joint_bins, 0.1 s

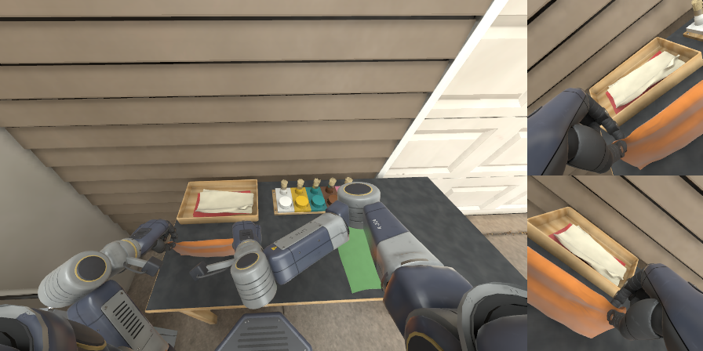R joints 3 66 -103 119 17 -103 107, 342 59 142, 16 11 -98, 98 10 17, 0, tips 14 48 122, 16 62 124, 7 45 63, -10 43 56, -22 42 51. L joints 67 -9 -27 137 32 -96 -33, 349 260 154, 15 -11 -98, -98 11 -16, 0, tips 15 -38 123, 17 -52 124, 7 -45 62, -10 -43 56, -22 -42 51. Torso joints 609. Base. Camera 113 -3 671, 70 -3 -72, -4 -100 0

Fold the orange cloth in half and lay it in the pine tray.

129 127 125 125 125 131 128 0 128 128 128 128 128 128 128 128 128 128 128 128 128 128 128 128 123 129 124 129 137 121 0 128 128 128 128 128 128 128 128 128 128 128 128 128 128 128 128 128 128 128
